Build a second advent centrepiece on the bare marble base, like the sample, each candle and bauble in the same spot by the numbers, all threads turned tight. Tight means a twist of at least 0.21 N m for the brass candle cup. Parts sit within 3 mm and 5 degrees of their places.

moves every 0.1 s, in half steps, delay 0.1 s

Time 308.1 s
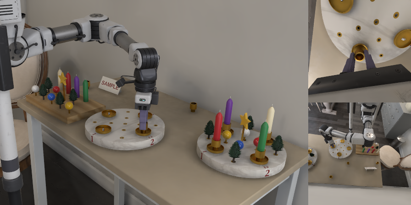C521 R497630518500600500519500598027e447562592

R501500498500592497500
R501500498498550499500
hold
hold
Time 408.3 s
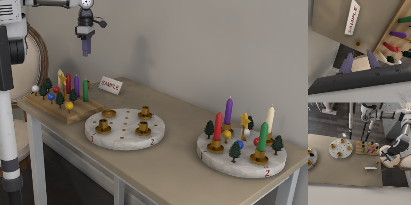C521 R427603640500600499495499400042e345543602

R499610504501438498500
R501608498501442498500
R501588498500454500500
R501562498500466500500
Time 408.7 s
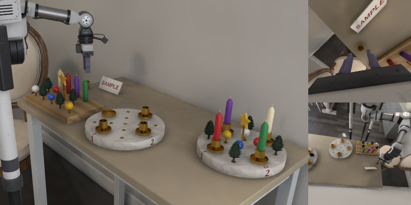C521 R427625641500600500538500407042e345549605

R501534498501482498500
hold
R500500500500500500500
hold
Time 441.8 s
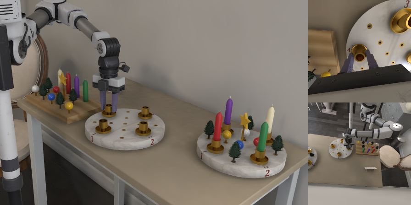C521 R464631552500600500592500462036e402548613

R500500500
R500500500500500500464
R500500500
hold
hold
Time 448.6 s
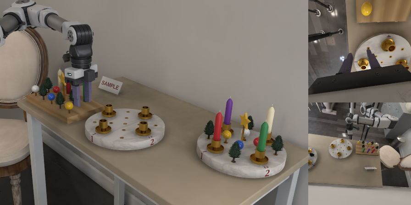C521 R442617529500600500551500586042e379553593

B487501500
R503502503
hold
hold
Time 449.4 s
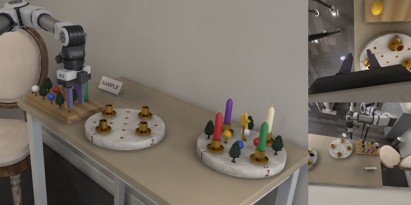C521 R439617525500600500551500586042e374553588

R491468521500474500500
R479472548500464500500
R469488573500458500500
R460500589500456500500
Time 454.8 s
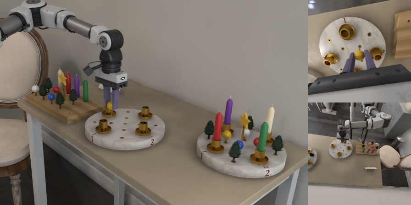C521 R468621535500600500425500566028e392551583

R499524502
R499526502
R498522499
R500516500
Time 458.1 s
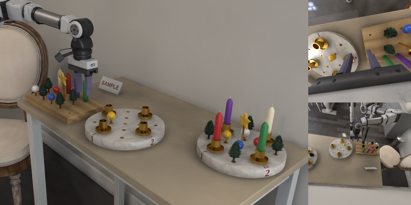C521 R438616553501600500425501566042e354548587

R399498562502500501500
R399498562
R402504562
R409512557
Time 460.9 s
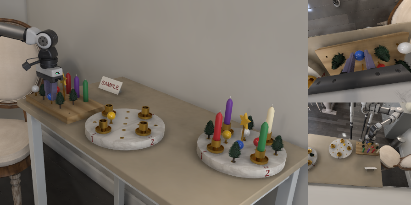C521 R404632574500600500425500566028e314559577

R500458500
R500438500
R501426498500502500500
R511412493500504500500
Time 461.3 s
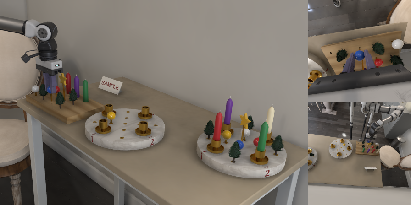C521 R404622574500600500425500566028e314556576

R527408483500504500500
R553434464500504500500
R577468447499504502500
R592492436499506502500e608472539
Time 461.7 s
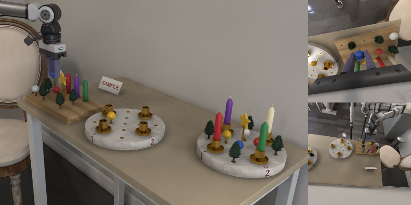C521 R411607569500600501427500568028e319547576

R595500435e614476534
R595502435500506497500e615482527
R595502435500506497500
R595504435498506499500
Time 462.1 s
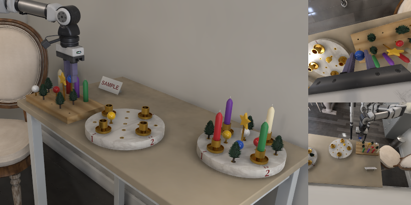C521 R431606556500600500429500571028e342542584

R595504435500506500500
R595504435500506500500
R593502434
R592502436498504499500
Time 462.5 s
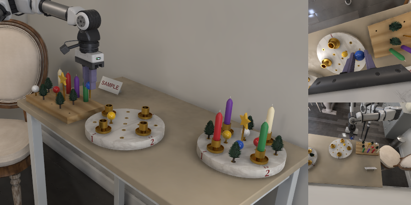C521 R450607543499600500432499574028e368540585

R593502437500506497500
R593504437500506497500
R592510438501504498500
R580532447500504500500
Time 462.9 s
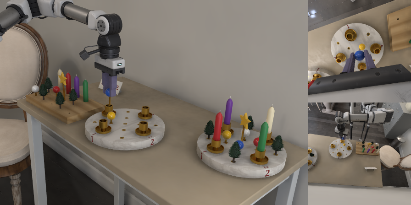C521 R469608529500600500435500576028e391541580

R563554458498504499500
R535564477498504499500
R512556492
R500534500
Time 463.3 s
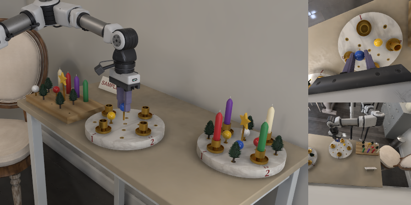C521 R480619522499600500437500577028e407547574

hold
hold
R500500500
R500502500
R500512500
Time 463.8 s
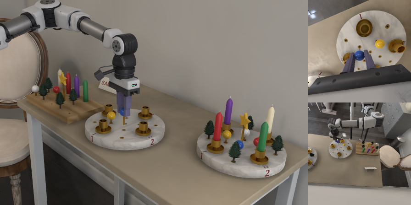C521 R480621522500600500437500578028e407549575

R500522500
R500524500
R500520500
R500516500
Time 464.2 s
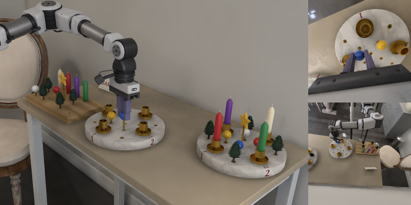C521 R480625522500600500437500578028e408551575

R500514500
hold
hold
R500500500
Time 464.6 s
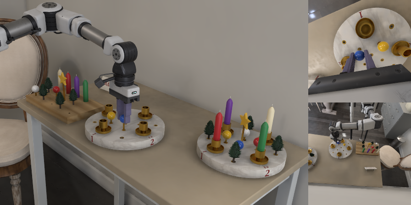C521 R480628522500600500437500578028e408552575

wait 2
R500506500
R500514500
R500518500
R500518500500500500514
hold
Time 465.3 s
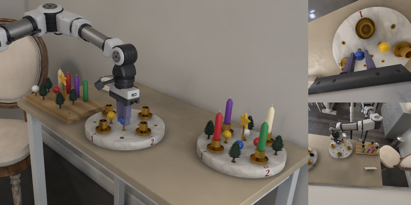C521 R480630522500600500437500578028e409553575

hold
hold
hold
hold
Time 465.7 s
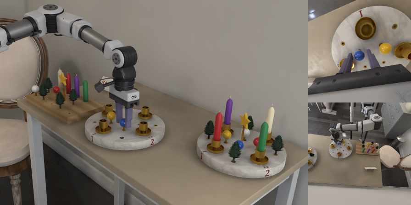C521 R480631522500600500437500578042e409554575

R500482500
R499460502
R495444506501494498500
R486440514500486500500
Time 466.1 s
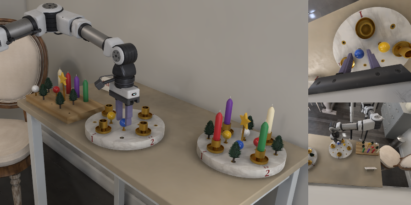C521 R480629522500600500437500578042e408552575

R461450538500480500500
R434464562500476500500e415464531
R419474576500472500500
R418476578499470502500
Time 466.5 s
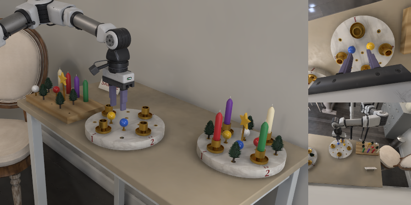C521 R473617529501600500428500569042e398545579

R419476576499468502500
R418478578499466502500e393510526
R418478578502464501500e390518523
R420478579500462500500
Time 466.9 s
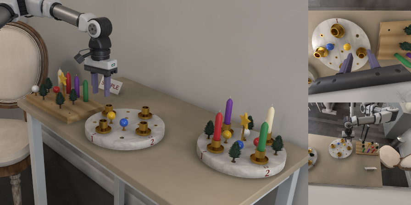C521 R456612545501600500414501551042e375542585

R420476579500460500500
R417476579499460502500
R418478578500460503500
R418478578500460503500
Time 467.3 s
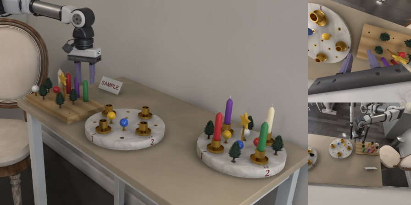C521 R439607561501600500403501525042e351542585

R420478579500462500500
R420476579500462500500
R418480578500464500500
R418486578502466501500
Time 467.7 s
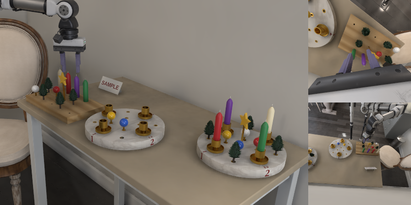C521 R424603575501600500400501501042e331541580

R423510574502468501500
R433540566499470502500
R453574544499472502500
R474592525500474500500
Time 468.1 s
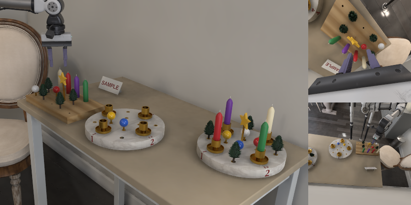C521 R408603591500600500403501477042e318543575

R491584508500480500500
R499562502500486500500
R501534498502492501500
hold
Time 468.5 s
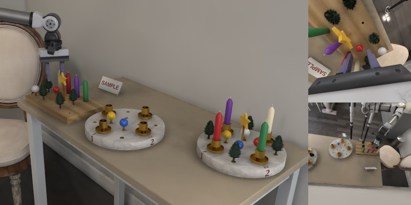C521 R403621595500600499408500460042e316550576

hold
hold
R500520500
R500538500
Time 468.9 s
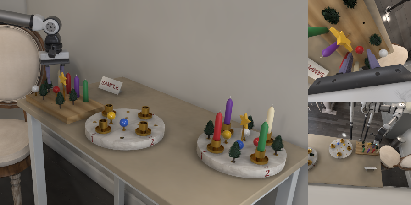C521 R403622595500600500409500459042e316550576

R501546498
R500540500
R500524500
R500508500
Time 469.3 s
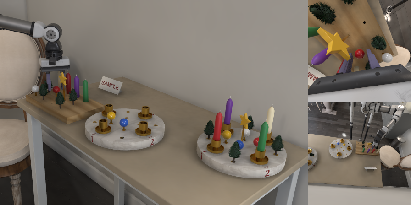C521 R403630595500600500409500459042e317554577

hold
R500500500501500498460
R500500500500500500460
R500500500500500500460
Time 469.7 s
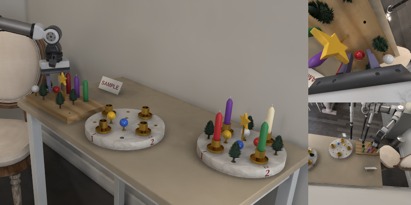C521 R403631595500600501409500459042e316555577

hold
R500500500500500500462
hold
hold
hold
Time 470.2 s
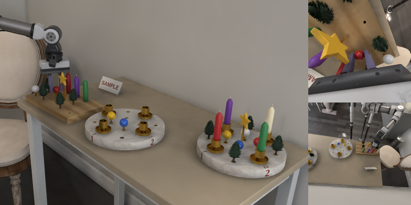C521 R403631595500600500409500459028e317555577

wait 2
R500480500
R500456500
R500434500
R498420499
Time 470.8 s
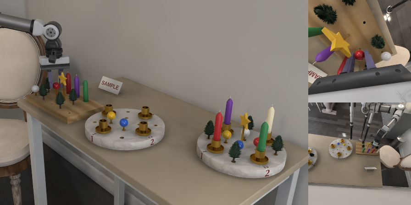C521 R403626595500600500409500459028e316553577

R500404500
R501390498
R512386492e508464491
R524394483e520480504
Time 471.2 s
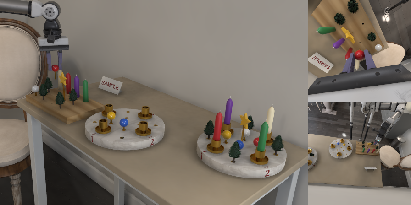C521 R403605595500600501409500459028e316544573

R552426465
R578460450
R593494437
R596516434e587518543
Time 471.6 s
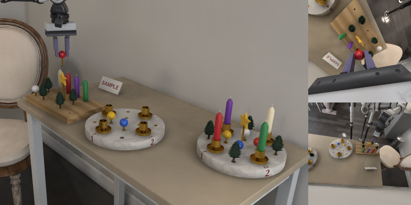C521 R415592587500600501409500459028e324538576

R595526435e591532544
R596528437
R596528437
R596528434
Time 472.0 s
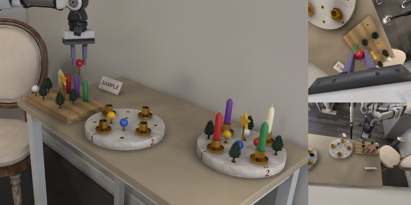C521 R435597574499600501409500459028e343541583

R595528435
R595528438
R593526437498500499500
R595526435
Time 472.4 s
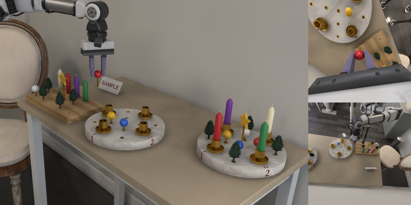C521 R454603561499600501409500459028e365541585

R595526435
R596528437
R596528437
R595528435
